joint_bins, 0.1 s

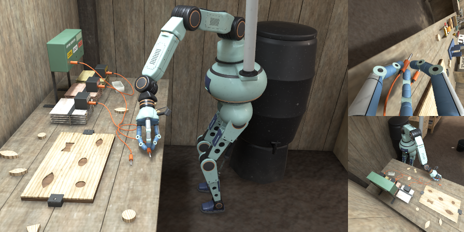R joints -47 66 70 86 33 -63, 381 655 857, -7 78 -63, 84 39 38, 14, tips 0 -14 149, 16 9 146, -11 8 150. Torso joints 310. Base. Camera 326 1684 1529, -3 -88 -47, -100 2 3

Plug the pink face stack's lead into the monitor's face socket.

128 116 140 133 119 132 1 128 128 128 128 128 128 128 128 128 128 128 128 128
